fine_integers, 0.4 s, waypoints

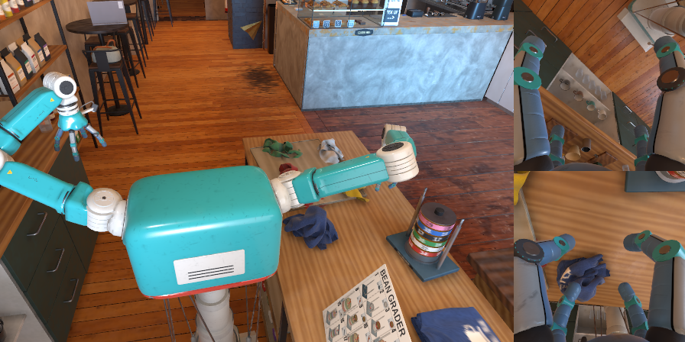R 169 -684 271, 0 0 -100, -77 64 0, 68, tips 0 -41 123, 40 0 123, 0 40 123, -40 0 123. L 333 374 462, 0 0 -100, 0 -100 0, 126, tips 0 73 123, 73 0 123, 0 -73 123, -73 0 123. Base. Camera -738 20 1073, 79 -19 -59, -22 -98 2
16929,-68410,27065,13329,-28446,-74,6767,0,-4064,12289,4041,0,12267,0,4043,12300,-3985,0,12275,33274,37418,46197,31396,21,18,12610,0,7271,12313,7277,0,12310,0,-7278,12309,-7276,0,12310,0,0,0

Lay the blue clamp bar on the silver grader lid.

27840,-59520,21297,13214,-28517,-87,6776,0,-4073,12286,4077,0,12271,0,4078,12304,-4020,0,12279,33267,37410,46206,31392,21,20,12610,0,7273,12311,7281,0,12308,0,-7280,12308,-7279,0,12308,-8,-1,2
